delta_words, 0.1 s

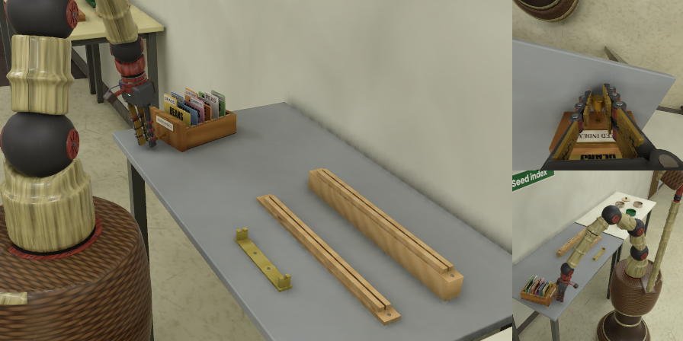R -275 743 1534, 13 98 13, -70 0 72, 21. Base. Camera 775, 2 48 88, 100 -4 0

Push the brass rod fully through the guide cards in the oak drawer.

R right 3 away 3 tipaway 0 close 20 B500500500
